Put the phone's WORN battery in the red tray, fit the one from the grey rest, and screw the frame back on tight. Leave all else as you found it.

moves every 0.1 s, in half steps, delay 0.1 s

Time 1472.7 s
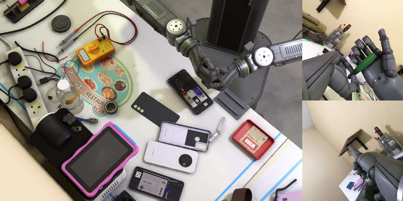C567 R547789396594496467466483407000t555580567i519558584m504557587r489553582l475548571e473802493 L532805399401500516516500599001t514471589i516454592m506462552r491465547l482465543e648808441

Rm500502501
hold
Rt499501499
Rt498501499
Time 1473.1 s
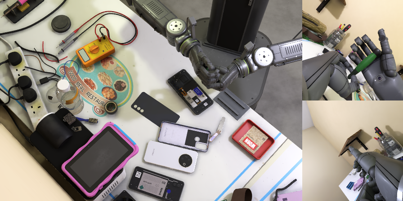C567 R547789396594496467466483407000t555580567i519559584m504561588r489556584l475550572e472801493 L532805399401500516516500599001t514471589i516454592m506462552r491465547l482465543e648808441

hold
Rt497501500
hold
R501498502t499500500i501506503m500507504r500507504l499506503
R496496502i501509504m500510505r500510505l499507504 Li502510494r500499499
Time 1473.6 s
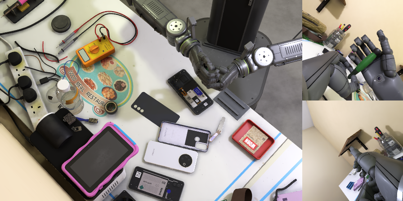C567 R547789396594496467466483407000t553581567i519559584m504561589r489556584l475550572e473802493 L532805399401500516516500599001t514471589i516454592m506462552r491465547l482465543e648808441

R489492500l499506503
R484486494t499501500
R480478484t498501500
R478472474t501500500
